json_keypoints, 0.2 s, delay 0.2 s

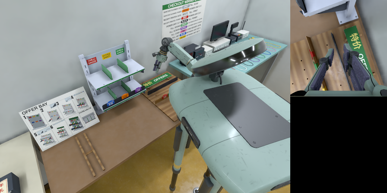R 827 22 226, -4 37 -93, 100 2 -4, 24. Base. Camera -297 410 983, 73 -18 -66, -28 -96 -5
{"arm": {"points": [831.3, -22.4, 337.3, 804.6, 21.7, 226.7, 848.6, 22.4, 225.2]}, "base": [0.0, 0.0, 0.000]}

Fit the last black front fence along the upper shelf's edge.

{"arm": {"points": [858.1, -101.5, 230.5, 817.4, -47.4, 129.0, 859.6, -35.0, 128.2]}, "base": [-0.1, 0.1, 0.000]}
